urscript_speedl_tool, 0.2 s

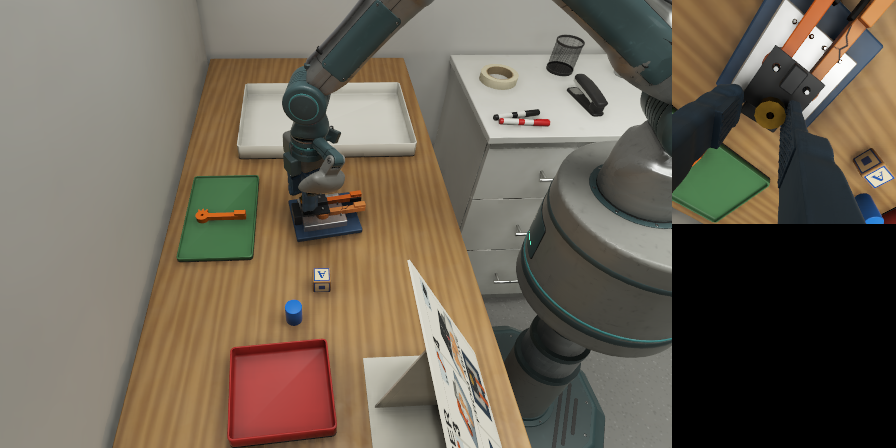R -39 669 692, -1 100 0, 55 0 -84, 37. Base. Camera 736, 2 73 69, 100 -3 0

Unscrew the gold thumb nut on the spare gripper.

speedl(in_tool([0.000, 0.000, 0.000, 0.00, 0.00, 0.00]), a=5)
rq_move(161)
set_base([0.000, 0.000, 0.00])
